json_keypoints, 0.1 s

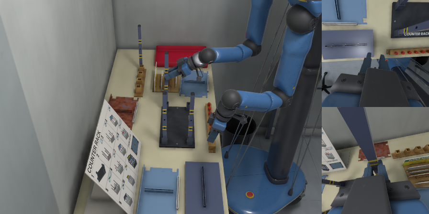R 546 -77 229, 85 -12 -52, -14 -99 0, 18. L 403 327 181, 23 -12 -97, -35 -94 3, 25. Base. Camera 717 1419 1246, -7 -77 -63, -100 10 0
{"right": {"points": [444.7, -62.5, 291.6, 548.8, -58.5, 229.2, 543.4, -95.8, 229.2]}, "left": {"points": [375.1, 341.8, 297.3, 394.7, 306.2, 182.1, 410.4, 348.7, 180.6]}, "base": [0.0, 0.0, 0.000]}

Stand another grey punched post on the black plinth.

{"right": {"points": [444.7, -61.3, 284.0, 547.2, -66.3, 220.9, 544.3, -86.3, 221.0]}, "left": {"points": [375.3, 341.5, 297.3, 394.7, 306.2, 182.1, 410.3, 348.8, 180.6]}}
